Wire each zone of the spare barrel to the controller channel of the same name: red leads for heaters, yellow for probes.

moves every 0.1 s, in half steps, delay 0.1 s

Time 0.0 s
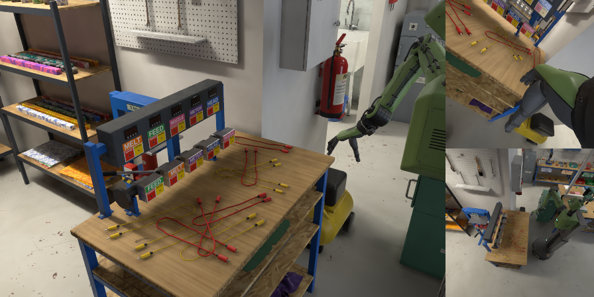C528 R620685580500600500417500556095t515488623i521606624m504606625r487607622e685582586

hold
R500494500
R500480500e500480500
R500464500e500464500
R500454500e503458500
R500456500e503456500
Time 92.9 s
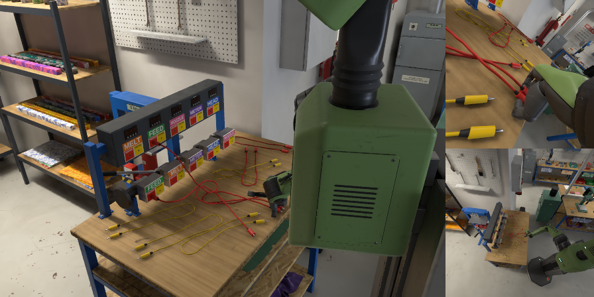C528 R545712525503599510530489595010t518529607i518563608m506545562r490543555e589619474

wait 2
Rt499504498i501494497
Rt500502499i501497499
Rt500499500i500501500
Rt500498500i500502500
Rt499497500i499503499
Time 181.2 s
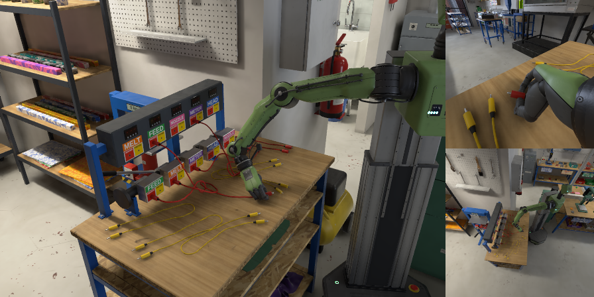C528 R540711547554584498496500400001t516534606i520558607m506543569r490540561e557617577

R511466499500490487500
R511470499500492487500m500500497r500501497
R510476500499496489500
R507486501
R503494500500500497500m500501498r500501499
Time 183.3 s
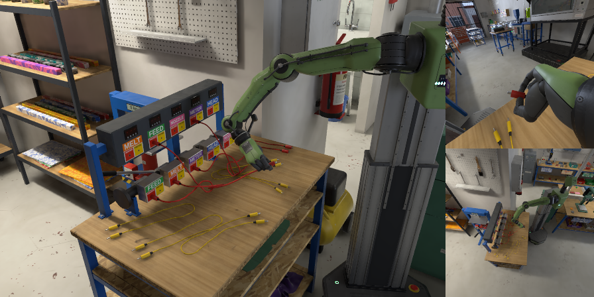C528 R542677547564577501503499400002t517534606i520558607m506544563r490542556e555591574

R503480500e502476501
hold
hold
hold
hold
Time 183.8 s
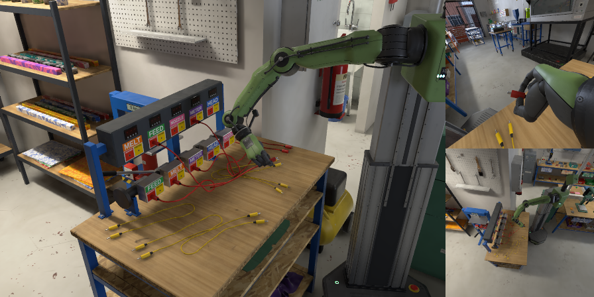C528 R542673547563577501503499400002t517534606i520558607m506544563r490542556e556585574

Rt504516491m500501499r500501499
B503500498
B510500494
B520500490
B530500488
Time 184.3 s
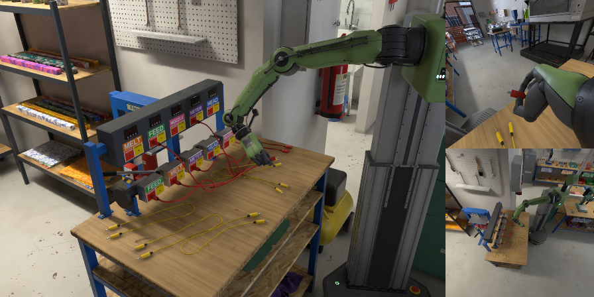C528 R542673549563577499500499400002t518534606i520558607m506545562r490543555e556585575

B540500487
B548500482
B555500477
R498500499 B561500472
R499500502 B565500467
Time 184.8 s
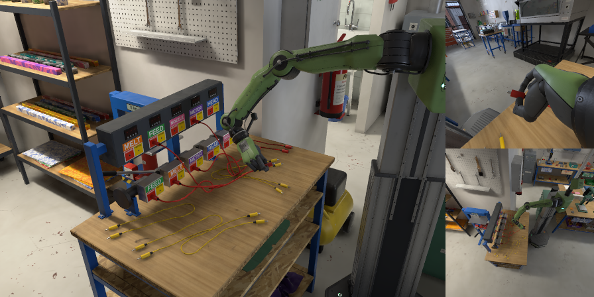C528 R538673538563577495493499400002t518534606i520558607m506545562r490543555e554585564

B568499464
B570499461
B570499461
B567499461
B564499462
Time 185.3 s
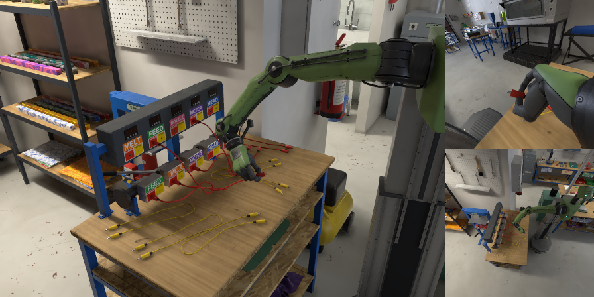C528 R529673520562577485478499402002t518534606i520558607m506545562r490543555e549585545

B560499464
B554499467
B547500471
B538500477
B529500482
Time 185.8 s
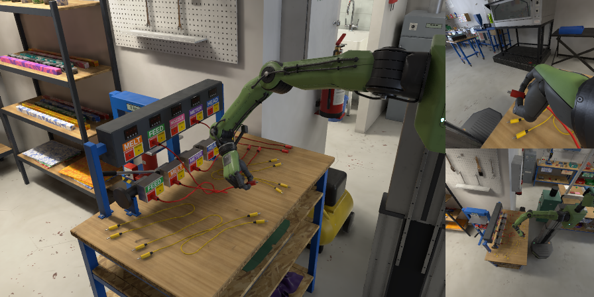C528 R520673508560577479467499406002t518534606i520558607m506545562r490543555e543585530

R502500501 B519500487
B509500494
B505500494
B511500488
B522500477
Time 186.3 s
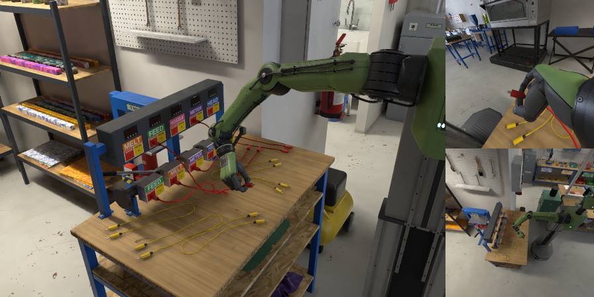C528 R518673507559577476463499407002t518534606i520558607m506545562r490543555e541585526

R498500496 B532500467
R495500493 B541499458
R497500498 B550498450
B557497443
B562497439
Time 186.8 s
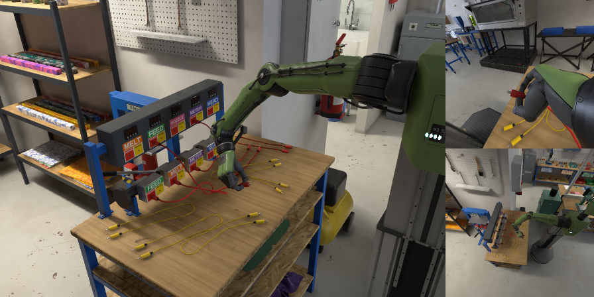C528 R514673508555577468450499413002t518534606i520558607m506545562r490543555e540585524

R500502500 B566496435
B569496431
B570496430
R499500502 B570496431
B569496431
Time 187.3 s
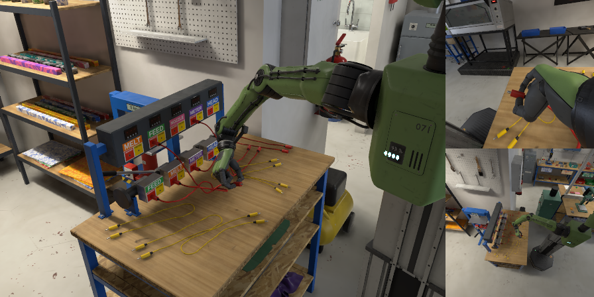C528 R509673509546578457433499426002t518534606i520558607m506545562r490543555e537585520

B565496434
B561496439
B554497446
R502500501 B547497455
R500500500 B539498463
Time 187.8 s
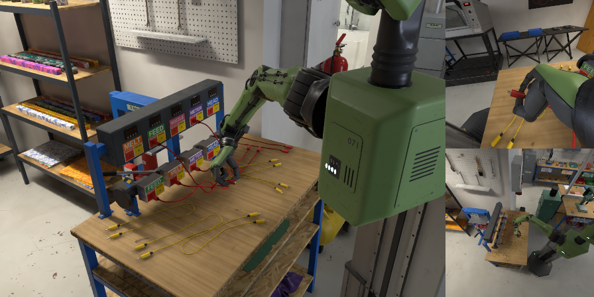C528 R504673513535577447417499444002t518534606i520558607m506545562r490543555e534585516

B530499472
B520499482
B510499491
R503498500
hold
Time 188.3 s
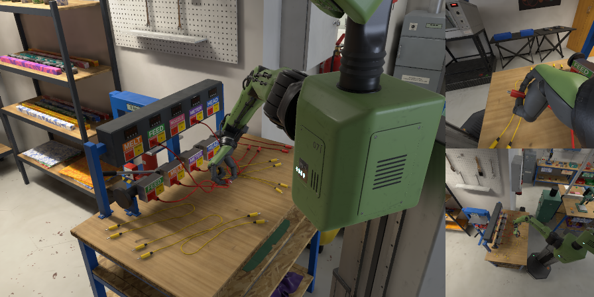C528 R501673514530577444412499452002t518534606i520558607m506545562r490543555e531585515

hold
hold
hold
R465508493503508500500t503518490i503483489 B500500500
R431514487506516502500t503520488i503481487
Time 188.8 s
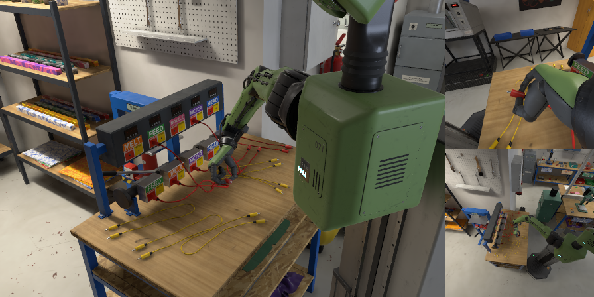C528 R501673514530577444412499452002t518534606i520558607m506545562r490543555e531585515

R404518483509522502500
R392518482510526500500
R385516481512530501500
R385514481513532503500i504481488
R386514480515534504500
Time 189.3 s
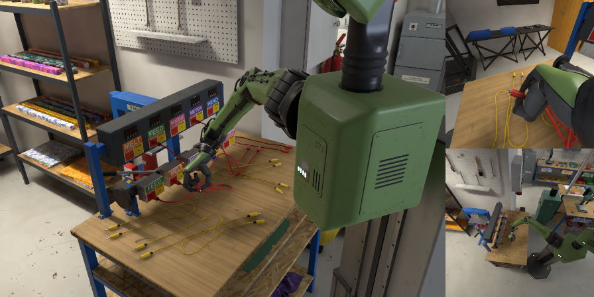C528 R474678509517582445404502473002t518534606i518558607m506545562r490543555e526586514

R391512481518536504500
R398510484520538503500
R408508484522538504500
R421506487521538506500
R435502492521538506500
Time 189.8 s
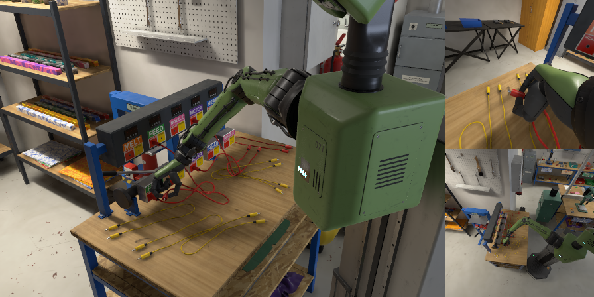C528 R449680505500590456400501503002t518534606i519558607m506545562r490543555e520585513

R446500498519540508500
R455496503519542508500
R463492509518544509500
R467486513518546509500
R475484516516548512500
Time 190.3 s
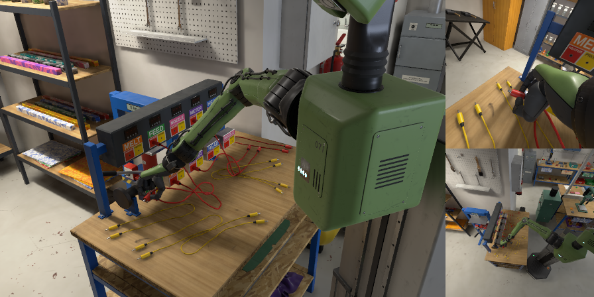C528 R434680506481595475408492538002t518534606i519558607m506545562r490543555e519586513

R481480521513552513500
R489478524510552513500
R490478525507554513500
R493480525505554514500
R496480525502554514500
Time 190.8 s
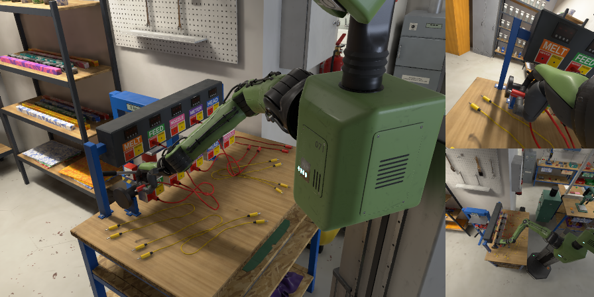C528 R428674513463593500441476577002t518534606i519558607m506545562r490543555e521594511

R497480523500554513500
R500480523499554512500
R500482523497554510500
R501482521497554510500
R501484518495554509500
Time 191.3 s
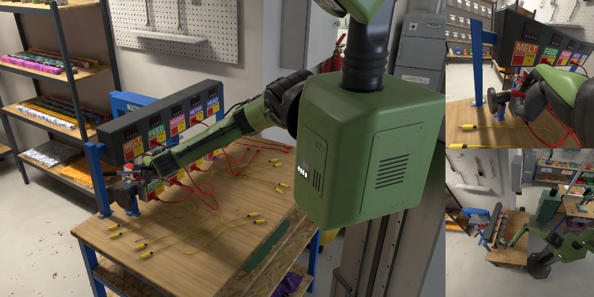C528 R428670519457589517482474595002t518534606i519558607m506545562r490543555e520608504

R499484517494554508500
R499484517493554505500
R496482518492554504500
R495478519490554503500
R496474522490554500500
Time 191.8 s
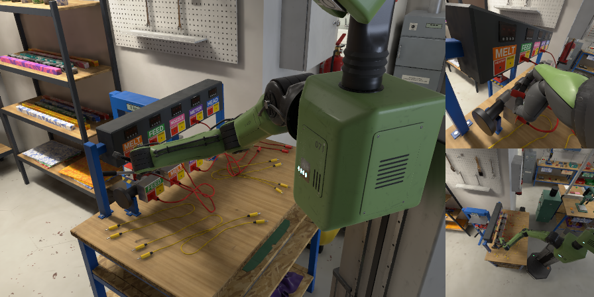C528 R427666525465588531536482591002t518534606i519558607m506545562r490543555e510617494

R496470528488552499500
R497468533487548497500
R483476535486532502500
R470488532487514507500
R477496520
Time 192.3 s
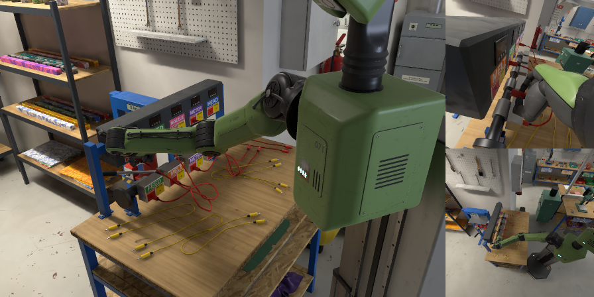C528 R425659532478592532567490573002t518534606i519558607m506545562r490543555e492614485

Rt501520488i504481487
R502498501500500500500
hold
R500500500
hold
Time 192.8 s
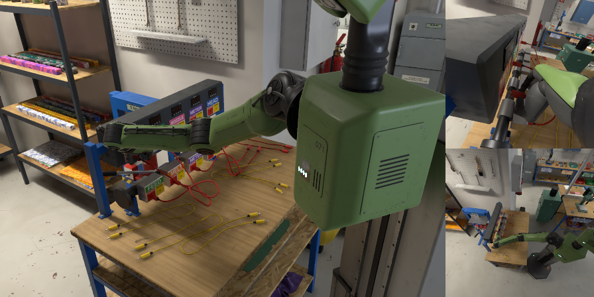C528 R422659534476593529569495572002t516534606i519558607m506545562r490543555e488612484

hold
R496498502500496500500
R491496505498492499500
R489496507497494500500
R489498507496498502500
